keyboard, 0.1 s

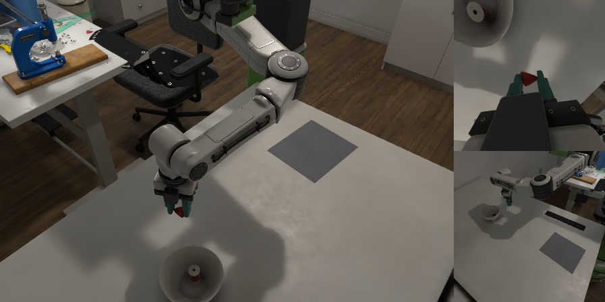R -121 786 598, 0 100 1, -97 0 22, 33. Camera 1690, 0 70 72, 100 0 0

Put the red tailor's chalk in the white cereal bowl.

> d4 r3 s23 x32
